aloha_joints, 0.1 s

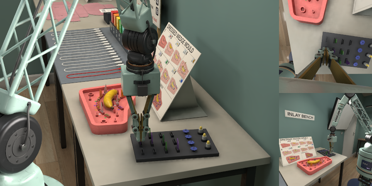R joints 53 31 133 0 16 -44, 360 -432 859, 0 0 -100, -15 -99 0, 1. Torso joints 76. Base. Camera -959 -50 1653, 87 -25 -42, -28 -96 0
[0.917, 0.540, 2.328, -0.008, 0.272, -0.763, 0.01, 0.076, 0.000, 0.000, 0.000]

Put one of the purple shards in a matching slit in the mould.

[0.917, 0.519, 2.326, -0.008, 0.293, -0.763, 0.00, 0.076, 0.000, 0.000, 0.000]
